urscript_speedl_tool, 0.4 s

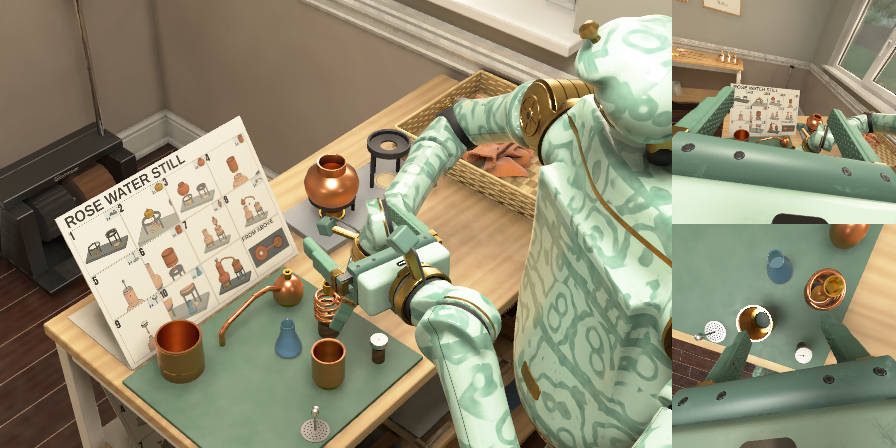R 15 1170 1174, -33 94 8, 21 -1 98, 82. L 25 775 902, -51 7 85, 86 -2 52, 110. Base. Camera 1319, 0 65 76, 100 0 0

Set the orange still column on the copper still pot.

speedl(in_tool([-0.035, -0.102, 0.057, 0.04, -0.01, -0.11]), a=5) # right
rq_move(64) # right
speedl(in_tool([0.000, 0.000, 0.000, 0.00, 0.00, 0.00]), a=5) # left
rq_move(0) # left
set_base([0.000, 0.000, 0.000])
